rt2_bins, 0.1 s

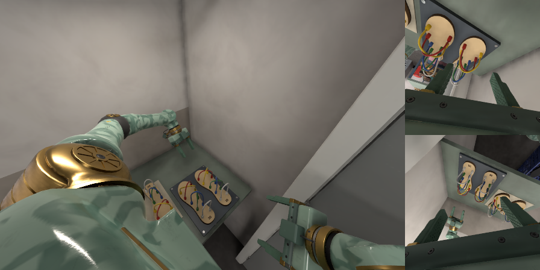R 310 37 306, 18 63 -76, -83 -32 -46, 100. L 399 493 164, 8 -60 -80, 97 24 -9, 70. Base. Head 46 39. Camera 90 62 707, 54 56 -63, 72 -70 0

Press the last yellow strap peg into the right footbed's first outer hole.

1 128 128 128 128 128 128 23 128 128 128 128 128 128 93 128 128 128 128 128
